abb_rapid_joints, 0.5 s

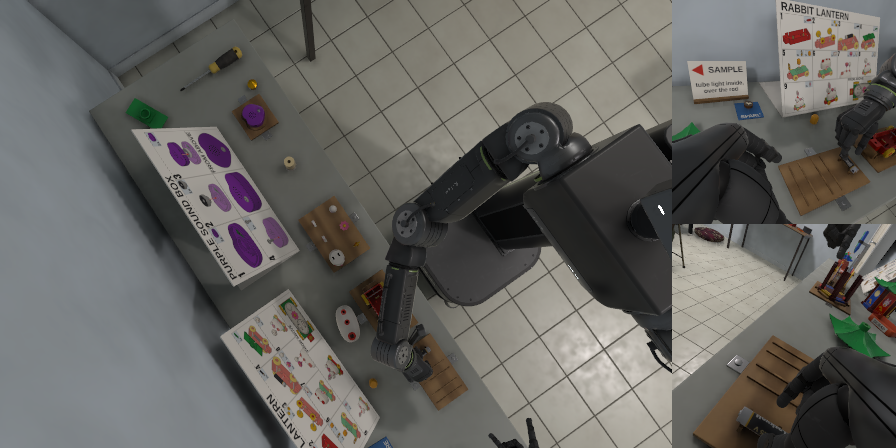R joints 46 1 -64 55 79 -66 -49, 451 107 806, -26 0 -96, 0 100 0, 16, tips 13 19 104, 13 59 105, 5 36 62, -8 34 56, -18 33 50. L joints -23 90 -13 104 147 -34 -21, 383 329 928, -25 -71 -66, -97 14 21, 56, tips 13 7 104, 12 -86 105, 5 -36 62, -8 -34 55, -18 -33 50. Torso joints 782. Base. Camera 506 -223 2058, -5 -7 -100, -82 57 1
T_ROB_R: MoveAbsJ [45.9,0.7,-63.6,55.0,78.9,-65.8,-48.6], vmax, fine, tool0;
T_ROB_R: g_MoveTo 15.6;
T_ROB_R: Set_thumb [12.6,19.4,104.5];
T_ROB_R: Set_index [13.1,58.7,105.2];
T_ROB_R: Set_middle [5.3,36.4,62.0];
T_ROB_R: Set_ring [-8.2,33.7,55.7];
T_ROB_R: Set_little [-18.0,32.8,50.4];
T_ROB_L: MoveAbsJ [-22.6,90.1,-13.0,104.2,146.9,-33.7,-20.9], vmax, fine, tool0;
T_ROB_L: g_MoveTo 55.7;
T_ROB_L: Set_thumb [12.8,7.2,104.3];
T_ROB_L: Set_index [12.4,-85.8,104.9];
T_ROB_L: Set_middle [5.0,-36.3,62.1];
T_ROB_L: Set_ring [-8.0,-34.3,55.1];
T_ROB_L: Set_little [-17.5,-33.2,49.7];
Set_torso [781.7];
Set_base [0.0,0.0,0.0];

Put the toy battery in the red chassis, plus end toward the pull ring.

T_ROB_R: MoveAbsJ [44.2,-0.3,-63.7,51.9,78.5,-63.8,-51.2], vmax, fine, tool0;
T_ROB_R: Set_thumb [12.5,19.2,104.5];
T_ROB_R: Set_index [13.0,58.9,105.2];
T_ROB_R: Set_middle [5.3,37.2,62.1];
T_ROB_R: Set_ring [-8.2,34.5,55.7];
T_ROB_R: Set_little [-17.8,32.0,49.9];
T_ROB_L: g_MoveTo 55.8;
T_ROB_L: Set_thumb [12.8,7.8,104.4];
T_ROB_L: Set_index [12.4,-85.3,105.3];
T_ROB_L: Set_middle [5.0,-36.3,62.2];
T_ROB_L: Set_little [-17.3,-33.2,49.9];
Set_base [0.0,0.1,0.0];
